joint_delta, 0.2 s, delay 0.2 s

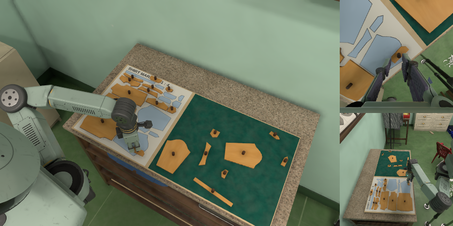R joints -77 108 72 141 66 87 -28, 511 8 68, 1 1 -100, -63 -78 -1, 28. Torso joints 619. Base. Camera 209 -412 1042, 44 33 -84, 59 -81 -2

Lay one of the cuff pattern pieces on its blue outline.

R509499508503500492487500 B500500500
